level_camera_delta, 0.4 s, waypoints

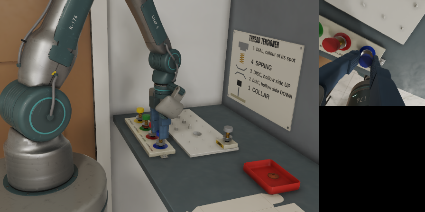R 23 456 1010, 0 100 -1, 51 -1 -86, 29. Base. Camera 517, 1 33 94, 100 -2 0

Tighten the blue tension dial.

R497500499500527501472 B500500500
